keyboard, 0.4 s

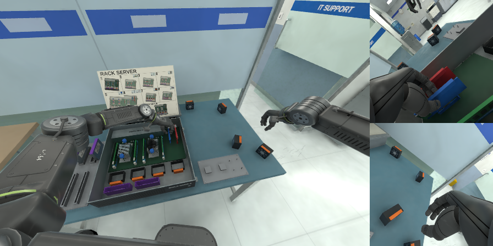R 369 418 382, 0 100 0, 8 0 100, 17, tips 13 24 105, 20 54 105, 5 55 105, -9 33 56, -18 33 50. L -98 566 469, 7 100 2, -98 8 -20, 12, tips 13 -28 104, 20 -52 106, 6 -52 105, -8 -28 56, -18 -33 46. Base. Camera 633, 0 72 69, 100 0 0

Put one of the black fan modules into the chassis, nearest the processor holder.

R> a5 f8 w3 q6 z19 thumb 0 -12 0 index 0 12 0 middle 0 11 0 L> a3 r21 s1 q1 z6 middle 0 1 0 ring -1 -4 0 little 0 0 3
